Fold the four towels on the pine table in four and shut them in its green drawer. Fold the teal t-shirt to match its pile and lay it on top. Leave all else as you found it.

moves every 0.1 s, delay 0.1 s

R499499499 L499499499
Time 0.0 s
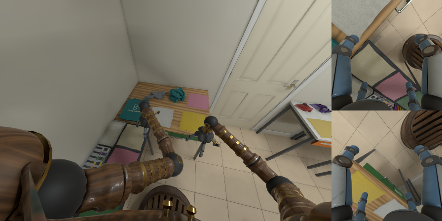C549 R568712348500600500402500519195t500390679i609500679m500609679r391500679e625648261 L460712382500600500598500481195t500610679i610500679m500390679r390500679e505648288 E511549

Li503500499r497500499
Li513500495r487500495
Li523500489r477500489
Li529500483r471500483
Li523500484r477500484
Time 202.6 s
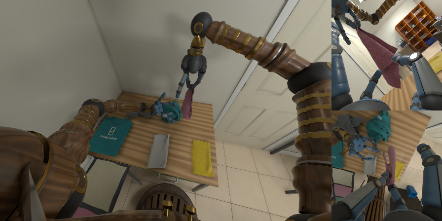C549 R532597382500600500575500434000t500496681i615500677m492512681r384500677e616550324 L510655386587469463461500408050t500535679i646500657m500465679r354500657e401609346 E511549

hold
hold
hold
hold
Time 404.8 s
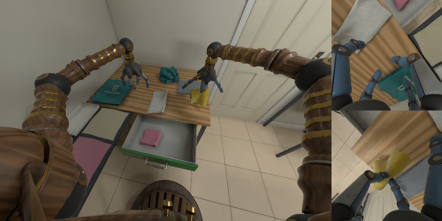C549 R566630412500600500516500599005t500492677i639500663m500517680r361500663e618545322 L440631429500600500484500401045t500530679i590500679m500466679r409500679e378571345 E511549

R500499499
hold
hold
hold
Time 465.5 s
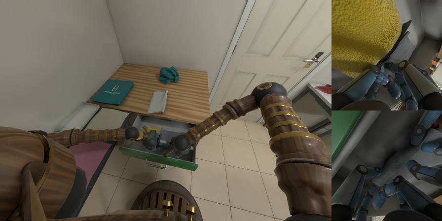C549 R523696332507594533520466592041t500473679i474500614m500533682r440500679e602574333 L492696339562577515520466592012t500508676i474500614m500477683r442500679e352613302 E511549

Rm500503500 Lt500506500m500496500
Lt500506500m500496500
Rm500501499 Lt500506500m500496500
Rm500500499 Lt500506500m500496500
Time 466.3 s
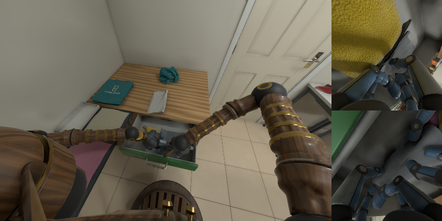C549 R523696332507594533520466592042t500473679i474500614m500534681r440500679e602574333 L492696339562577515521466592035t500524677i474500614m500469682r442500679e352613302 E511549

Rm500498499 Lt500509502m500501499
Rm500499499 Lm500502498
Rm500499499 Lm500502498
R500497499 L500497499m500502498
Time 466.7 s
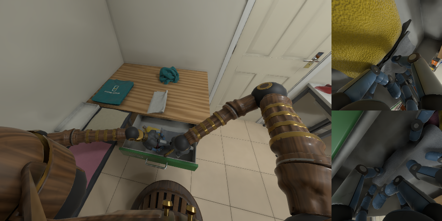C549 R523696332507594533520466592040t500473679i474500614m500532679r440500679e602574333 L492696339562577515521466592042t500532679i474500614m500471680r442500679e352613302 E511549

R500493500499500501500 L500493500499500500500m500502499
R501489501498500501500 L499489500498500501500
R501486501497500501500e503484499 L500486501498500501500
R500482501496500501500 L499481502497500501500
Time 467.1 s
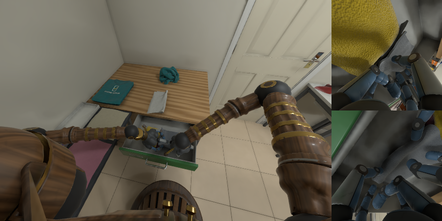C549 R522692333506595531521469593040t500473679i474500614m500532679r440500679e603570332 L491692340561578513521469593041t500532679i474500614m500472679r442500679e352609304 E511549

R501477503496500501500 L498477503496500502500e499479516
R502472505495500501500 L498472505495499504500
R503468507493500501500e512467493 L498467508494499505500
R503465508492500502500e512463491 L497464510493499506500
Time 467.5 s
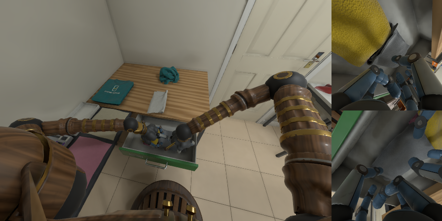C549 R523680335505597523521476595040t500473679i474500614m500532679r440500679e608557330 L490680342557582508521476595040t500532679i474500614m500472679r442500679e352597313 E511549

R503464509492500502500e512464490 L497464510493499507500
R507465507492500501500e515468488 L497464513493500507500
R513468503493500501500e518473485 L497467517494500507500
R522474498495500501500e523476481 L497471524496499507500
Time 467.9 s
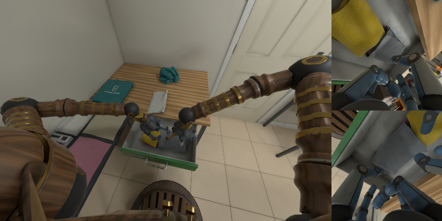C549 R526665337502599512521488597040t500473679i474500614m500532679r440500679e614543324 L488665348548588500522488597040t500532679i474500614m500473679r442500679e356579324 E511549

R531479494e527479477 L497475530498499508500
R537483490499499500500e532481472 L496477534498499509500
R539485488e537489468 L496478536499499510500
R540485488499499500500e543502464 L496479537499499510500
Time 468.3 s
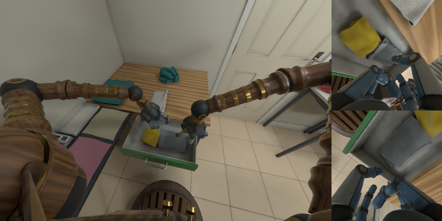C549 R541657334502599510520490597040t500473679i474500614m500532679r440500679e628534312 L485655363536593498521494598040t500532679i474500614m500473679r442500679e363565333 E511549

R540485488 L497480538499499509500
R541486487 L497480537499499509500
R540486487e535500457 L495480536500499509500e526478519
R533488489499499500500e530507462 L496483531500499508500
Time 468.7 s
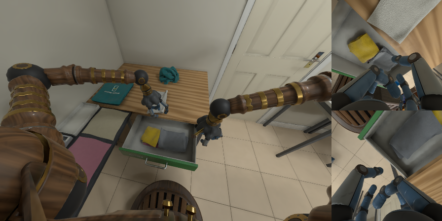C549 R558651328502600509520491598040t500473679i474500614m500532679r440500679e645533293 L483647379523597497520499598040t500532679i474500614m500473679r442500679e373555341 E511549

R525491493e519501472 L498487523500499506500
R513495496e507499487 L498493512500499504500
R504498498500500499500
hold
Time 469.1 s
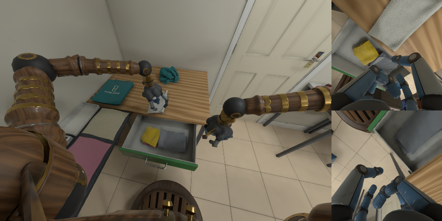C549 R565648327501600508519491598040t500473679i474500614m500532679r440500679e650533285 L482643386517598496519501598040t500532679i474500614m500473679r442500679e377551344 E511549

hold
L500499499
hold
R500500499
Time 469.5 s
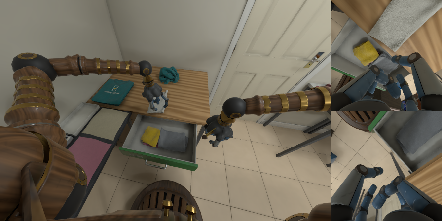C549 R565648327502600508519491598040t500473679i474500614m500532679r440500679e650533285 L482643386517598496519500598040t500532679i474500614m500473679r442500679e378551344 E511549

R499500499
hold
hold
Lt500505500m500496500r494500500
Lr490500501
